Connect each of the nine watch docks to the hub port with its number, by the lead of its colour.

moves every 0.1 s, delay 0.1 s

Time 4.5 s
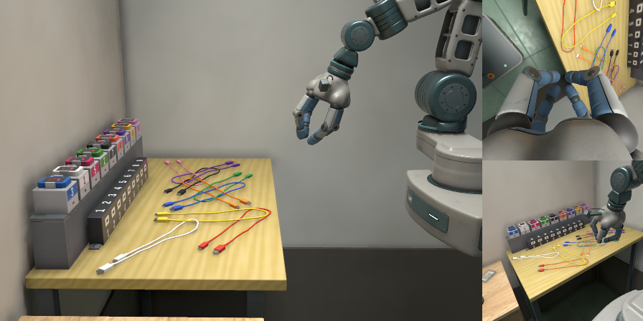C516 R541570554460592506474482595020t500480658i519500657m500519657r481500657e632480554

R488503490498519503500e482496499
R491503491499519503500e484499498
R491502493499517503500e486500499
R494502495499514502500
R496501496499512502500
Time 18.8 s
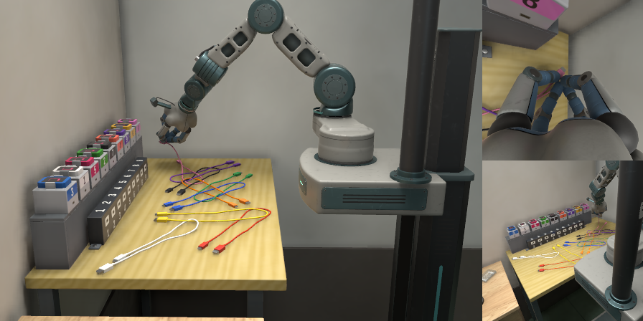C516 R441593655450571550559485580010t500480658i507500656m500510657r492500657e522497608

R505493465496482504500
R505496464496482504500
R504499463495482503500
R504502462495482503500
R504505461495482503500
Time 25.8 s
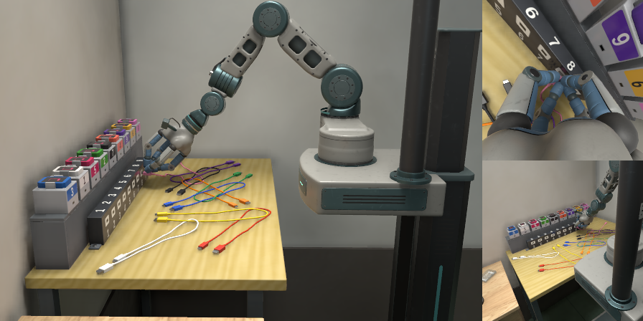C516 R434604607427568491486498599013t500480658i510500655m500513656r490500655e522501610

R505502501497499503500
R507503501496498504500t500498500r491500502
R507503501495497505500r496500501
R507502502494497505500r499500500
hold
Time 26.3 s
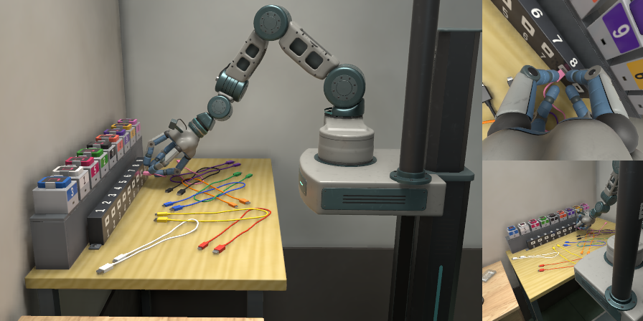C516 R437606608423562484483504598024t500478657i522500658m500521658r478500658e524504616

hold
R500500499
hold
hold
R500499499
R500498498t500504500i495500500m500494500r505500500
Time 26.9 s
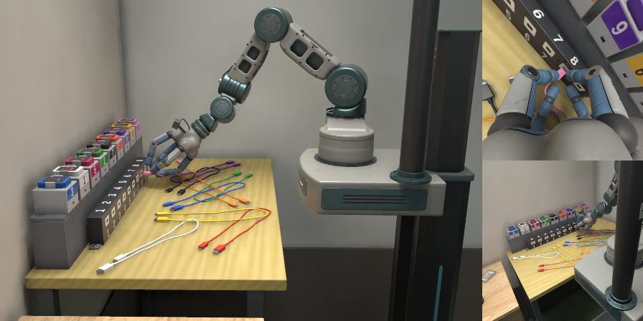C516 R437606608423561483482505598024t500478657i522500658m500521658r478500658e524505617

R500499498
Rt500504500i495500500r505500500
Rt500505500i494500500m500494500r505500500
Ri494500500m500494500r505500500
Rt500505500i494500500m500494500r505500500
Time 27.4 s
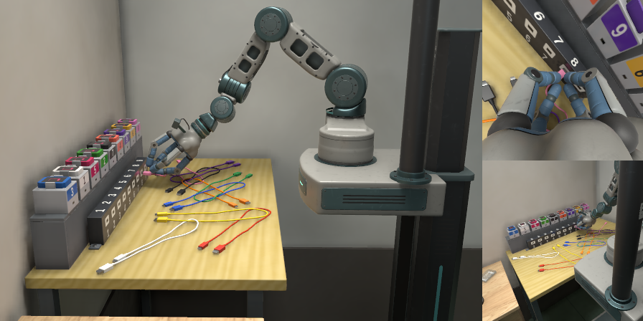C516 R437605607423561483482505598010t500485657i514500658m500514658r485500658e524504616

Rt500505500i494500500m500494500r505500500
Rt500505500i494500499m500494499r506500499
Rt500505500i493500499m500494499r506500499
Rt500506500r507500499
Rt500503499i495500498m500494498r504500498
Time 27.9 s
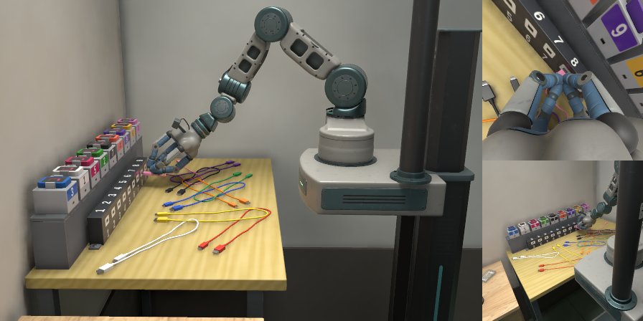C516 R437605607423561483482505598003t500489659i511500660m500511660r488500659e524504616

Rt500506497i490500495m500490495r509500496
Rt500506496i489500495r510500495
Rm500490495
Rt500506497r509500496
Ri491500495
Rm500491495
R499500500t500509496i486500492m500486492r514500493
R497498500502500499500t500514493i478500488m500478488r521500488
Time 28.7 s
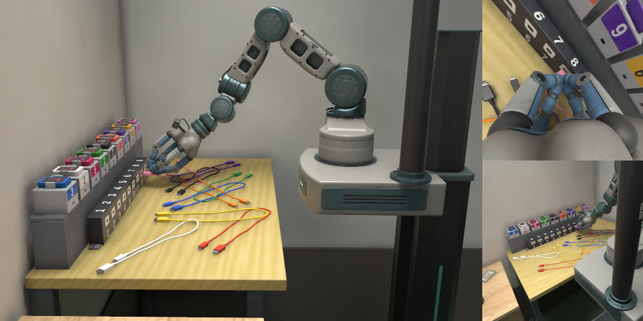C516 R437605607423561483482505598001t500489658i511500659m500510659r489500659e524504616

R494497500504499498500m500478488
R492497499505499498500i478500488
R490496499504499498500t500509495i485500491m500484491r515500492
R489496498t500507496i487500493m500487493r512500494
R489497497501499501500
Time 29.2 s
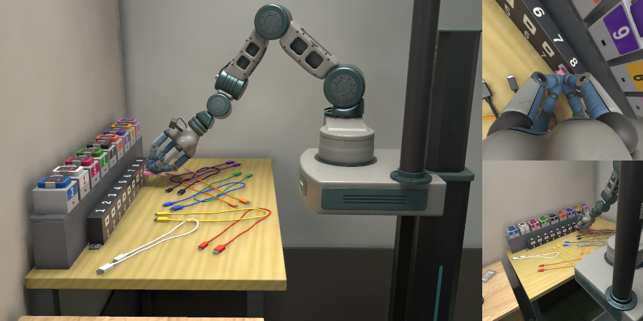C516 R436605608426566486481500598000t500490658i510500659m500509659r488500659e523502614

hold
hold
R492498495
hold
hold
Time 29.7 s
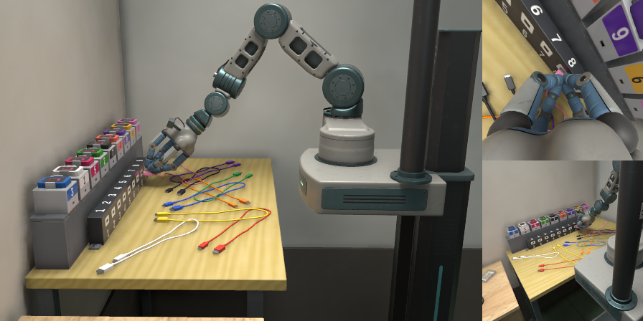C516 R435605609427567486481499598000t500490658i510500659m500509659r487500660e523502614

hold
R491498494500503500500t500505497i491500495m500491495r511500495e499501492
R490498494501506497500
R490497493502508496500t500504497i491500495
R490497493502509496500t500504498m500491495
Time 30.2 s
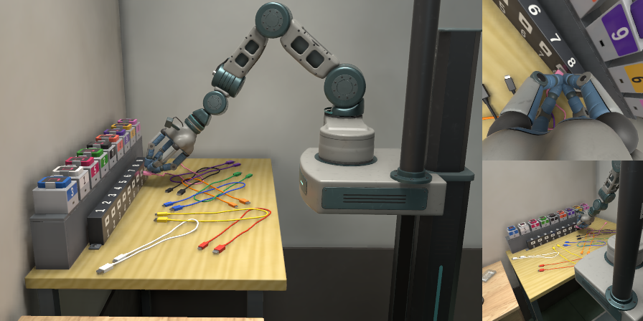C516 R435604608429570492487498599001t500490658i511500659m500510659r487500660e523500610

R490497493502509496500i492500496
R489497495501508497500m500492496
R489498495501505499500
R488498495500502501500
hold
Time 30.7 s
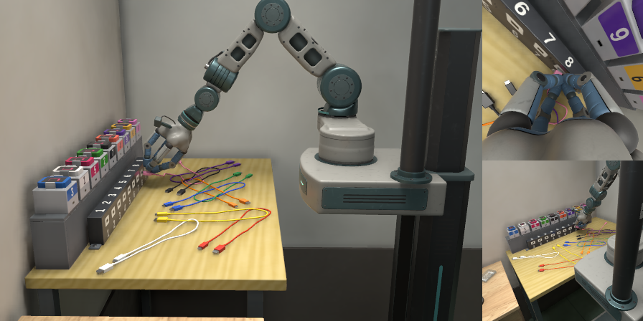C516 R434604608435576503499495600001t500490658i511500659m500509659r485500661e521498604

R489499496i492500496m500493496
Rt500503498i493500496
hold
R490500496
R495500498t500499499i498500497m500499497r509500495
R500500500t500492499i507500498m500508498r500500496
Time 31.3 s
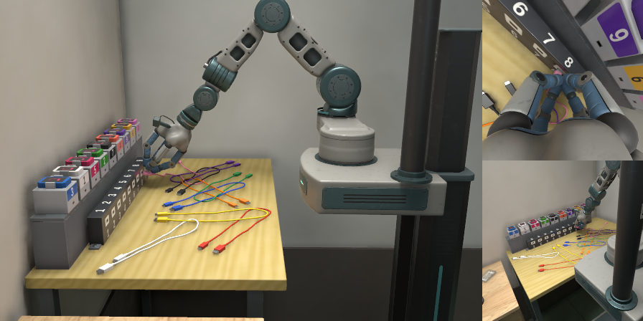C516 R434604608435576503500495600001t500489657i511500659m500510659r485500660e521498604

R501501500498498504500t500487500i513500499m500515499r494500497
R501502500497496506500i513500500r493500498
R503503501496494507500i509500500m500509500r492500499
R505503500495492508500t500498500i504500500m500503500
R506504500494491510500r496500500
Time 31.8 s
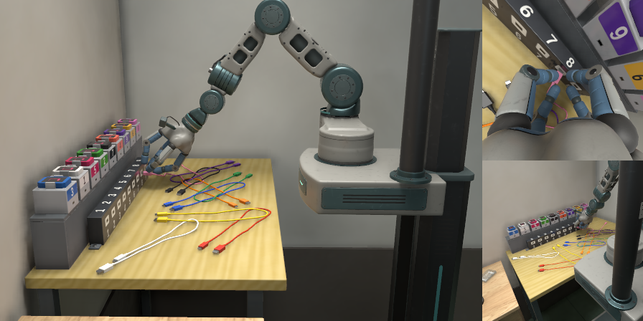C516 R435604608428569493491501600028t500477657i524500657m500524657r478500657e523500610

R506504501493491510500t500501500i499500500m500499500r498500501
R504502502495494507500r499500501
R501500501r500500501
Ri499500500m500499500r502500500
Ri499500500
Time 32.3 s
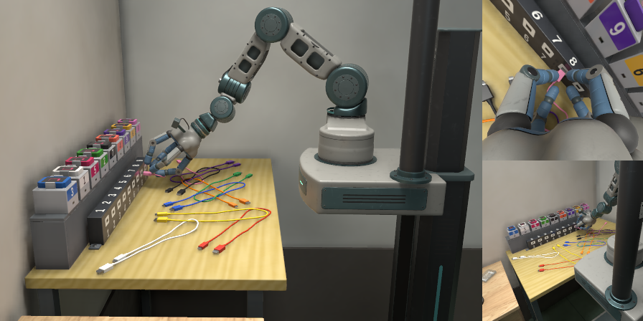C516 R437605608423561483483506598026t500478657i523500657m500523657r477500658e524505617

Rm500499500
Rt500501500i499500500m500499500
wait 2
R501500501
R501501501t500505500i496500500m500495500r504500500
R501501501
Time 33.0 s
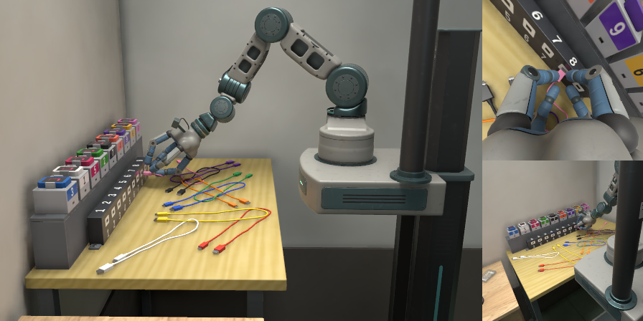C516 R437605608423561483483506598024t500479657i522500657m500522657r479500657e524505617

Rt500505500i495500500m500495500r504500500
Rt500505500i495500500m500495500r505500500
Rt500501500i495500500m500495500
Rt500499500i495500500m500495500r505500500
Ri495500500m500495500r506500500
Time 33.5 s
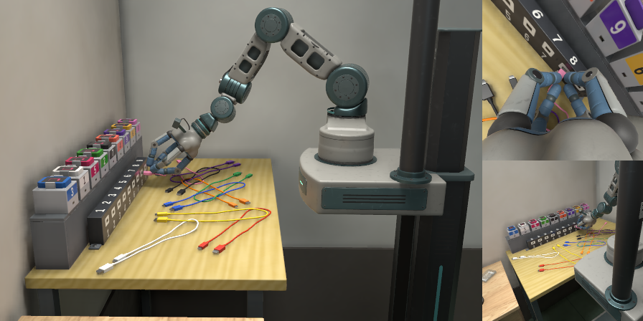C516 R437605608423561483483506598010t500485658i515500657m500514657r484500658e524505617

Ri495500500m500495500r505500500
Ri495500500m500495500r505500500
Ri494500500m500494500r506500500
Rt500501500i497500499m500497499r503500499
Rt500507497i489500494m500488493r512500494
